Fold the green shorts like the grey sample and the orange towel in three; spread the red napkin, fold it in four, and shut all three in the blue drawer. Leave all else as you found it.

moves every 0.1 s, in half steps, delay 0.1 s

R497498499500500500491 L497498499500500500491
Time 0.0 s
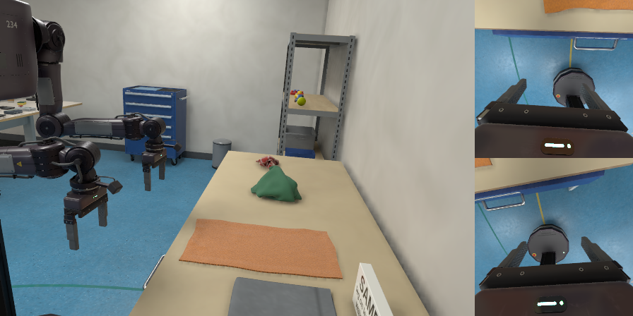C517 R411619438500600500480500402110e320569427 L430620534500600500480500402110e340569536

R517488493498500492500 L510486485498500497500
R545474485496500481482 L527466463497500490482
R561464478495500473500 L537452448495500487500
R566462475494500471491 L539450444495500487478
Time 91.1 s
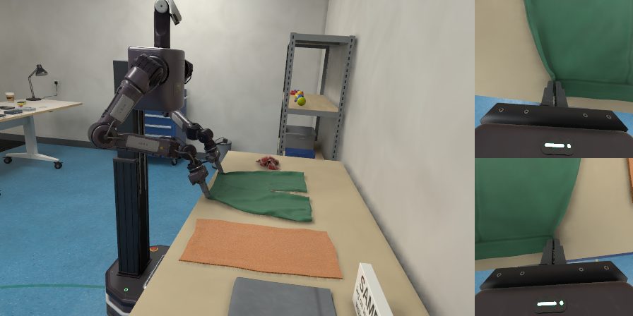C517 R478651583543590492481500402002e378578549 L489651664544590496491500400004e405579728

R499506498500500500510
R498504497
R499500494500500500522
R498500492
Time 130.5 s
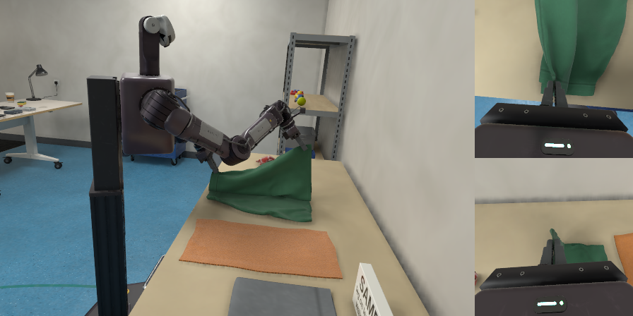C517 R583594600564577496494499400004e502580528 L484630609549587506485515402004e373608624

hold
hold
hold
hold
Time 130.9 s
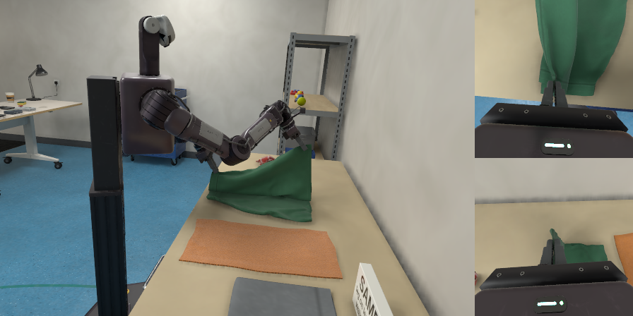C517 R583594600564577496494499400004e502580528 L484630609549587506485515402004e373608624

hold
hold
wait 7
R497516495500498500500 L498502497
R498536492 L498506492
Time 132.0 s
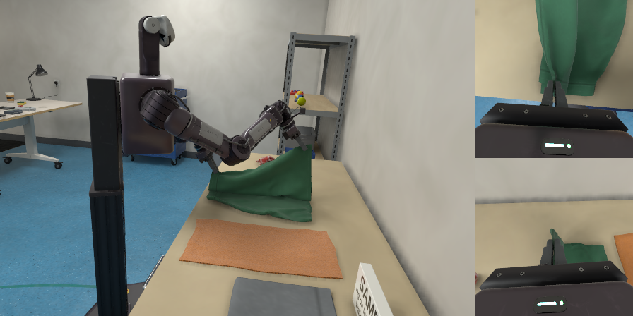C517 R583595600564577496494500400004e502580528 L484631609549587506485515402004e373608624

R497544488502498499500 L498506489
R496540486 L498506489
R495538484507502500500 L499506487503500498500
R493536481514506504500 L497508488506500499500
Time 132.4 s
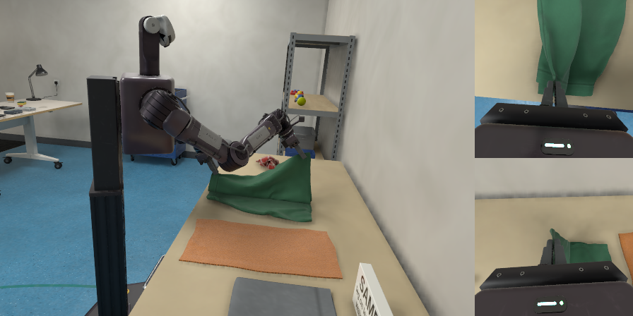C517 R582604597564577498495501400004e501585525 L484632607549587506486515402004e374607630

R495536475516508504500 L496508486507500500500
R494534471516506504500 L494510482509500499500
R494534466515506503500 L494510482509500499500
R493534465515508503500 L494512482509500499500
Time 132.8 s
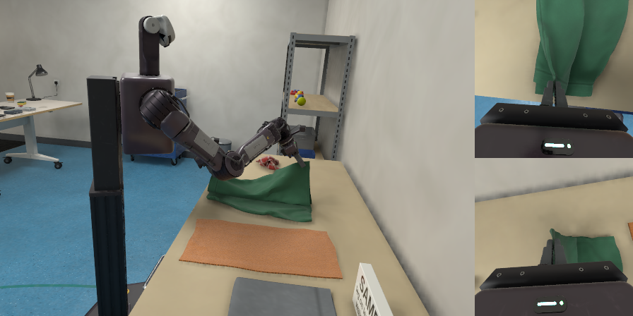C517 R581613592562579504490513401004e497592519 L484634604550586512486522403004e385602651

R494532462516508504500 L492512479507500500500
R493530460515506505500 L493512481507500500500
R493530460515506505500 L492512479510500501500
R495532459516506504500 L493512481510500501500
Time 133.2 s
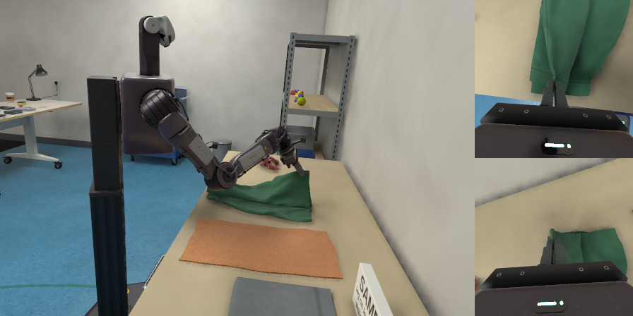C517 R580620584560580510484524404004e491600513 L483637601550585518486528405004e399598660

R494532462516508504500 L493512481507500500500
R493532465515508503500e472522480 L494512482509500499500
R494530466514502501500e470522481 L494512482509500499500
R496532465514498501500e464524486 L495512484512500500500
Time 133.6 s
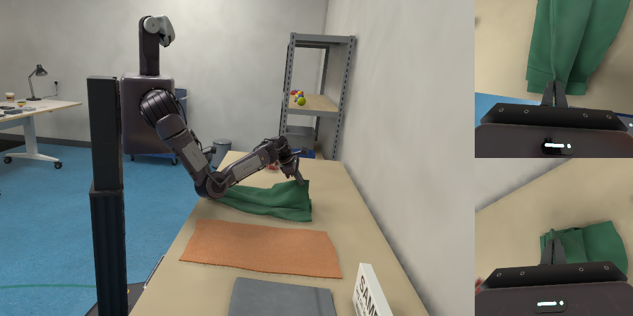C517 R579628576558580517479535409004e484606508 L482640597550583524486535407004e409598660

R492530467514498501500 L495512484514500501500
R492530467514498501500 L496512486513500499500
R495530468514496501500 L495512487513500499500
R495530468514496501500 L495512487513500499500
